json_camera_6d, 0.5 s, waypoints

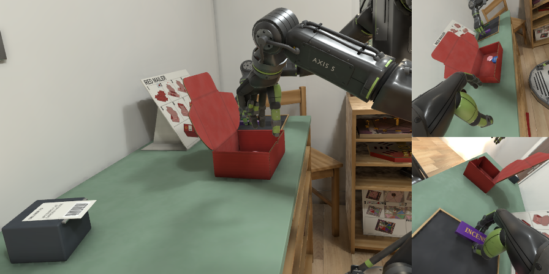R 176 -64 1394, 10 96 26, -35 27 -90, 25, tips 15 24 124, 24 63 126, 6 65 125, -10 40 64, -21 39 57. L 134 -25 761, 11 96 25, 25 22 -94, 77, tips 14 -1 124, 24 -93 126, 7 -93 125, -10 -41 66, -21 -39 60. Base. Camera 1132, -10 -96 -25
{"right": {"position": [0.176, -0.064, 1.394], "rotation": [0.933, 0.001, -0.359, -0.345, 0.274, -0.897], "gripper": 0.025, "thumb": [0.015, 0.024, 0.124], "index": [0.024, 0.063, 0.126], "middle": [0.006, 0.065, 0.125], "ring": [-0.010, 0.040, 0.064], "little": [-0.021, 0.039, 0.057]}, "left": {"position": [0.134, -0.025, 0.761], "rotation": [0.962, -0.169, 0.215, 0.248, 0.215, -0.944], "gripper": 0.077, "thumb": [0.014, -0.001, 0.124], "index": [0.024, -0.093, 0.126], "middle": [0.007, -0.093, 0.125], "ring": [-0.010, -0.041, 0.066], "little": [-0.021, -0.039, 0.060]}, "base": [0.000, 0.000, 0.000]}

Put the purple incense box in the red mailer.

{"right": {"position": [0.199, -0.129, 1.303], "rotation": [0.891, 0.025, -0.454, -0.443, 0.271, -0.855], "gripper": 0.010, "thumb": [0.017, 0.038, 0.121], "index": [0.022, 0.054, 0.124], "middle": [0.006, 0.059, 0.123], "ring": [-0.010, 0.040, 0.059], "little": [-0.021, 0.039, 0.054]}, "left": {"position": [0.135, -0.025, 0.760], "rotation": [0.962, -0.168, 0.215, 0.249, 0.215, -0.944], "gripper": 0.077, "thumb": [0.015, 0.000, 0.124], "index": [0.024, -0.093, 0.126], "middle": [0.007, -0.093, 0.125], "ring": [-0.010, -0.041, 0.065], "little": [-0.021, -0.039, 0.060]}, "base": [0.000, 0.000, 0.000]}
